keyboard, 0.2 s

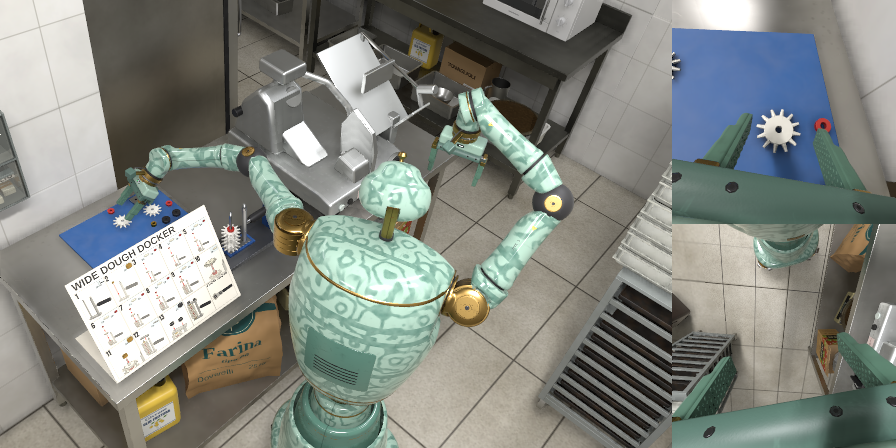R 417 1039 1256, 0 100 0, -91 0 41, 110. L -511 1439 1432, -57 74 -35, -52 0 85, 67. Base. Camera 1498, 8 71 70, 99 -11 0

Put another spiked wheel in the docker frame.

L> a4 f8 s3
